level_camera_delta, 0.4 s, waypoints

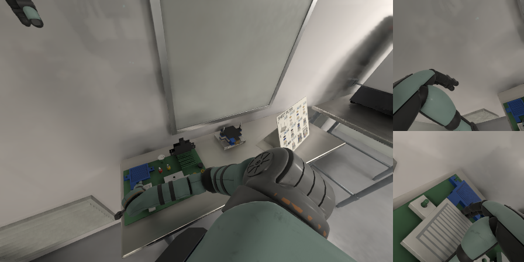R -266 667 271, -1 100 3, -40 -4 91, 81, tips 14 -17 100, 18 94 101, 3 94 103. L -256 4 269, 0 100 0, 72 0 -70, 81, tips 13 10 103, 18 -89 104, 3 -90 105. Base. Head -46 41. Camera 692, 0 66 75, 100 0 0

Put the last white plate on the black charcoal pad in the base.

R516424512500500499500t500531505i499478505m501485502 L500500499500500500500 B500500500
